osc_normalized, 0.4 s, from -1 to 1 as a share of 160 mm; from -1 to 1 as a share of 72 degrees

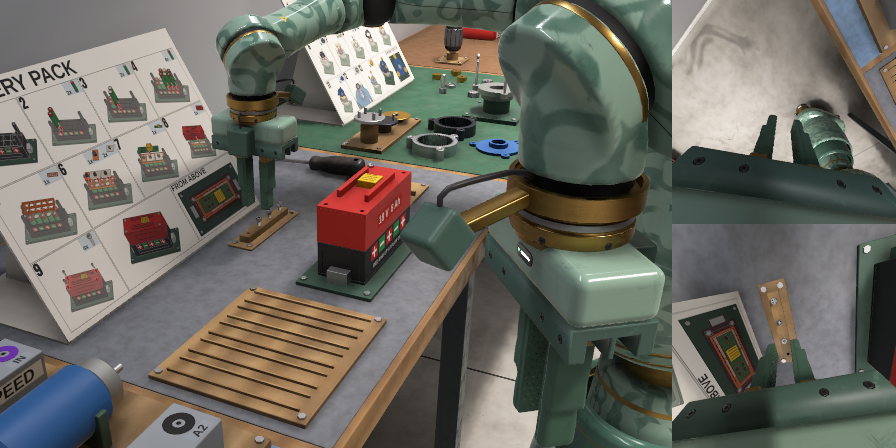R 566 -143 50, 0 0 -100, -88 48 0, 20. L 365 485 176, 0 0 -100, 14 -99 0, 21. Base. Camera 509 838 467, -5 -90 -42, -100 6 0

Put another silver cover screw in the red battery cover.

[0.000, 0.001, -0.115, 0.000, 0.000, 0.000, 0.64, 0.000, 0.000, 0.000, 0.000, 0.000, 0.000, 0.61, 0.000, 0.000, 0.000]
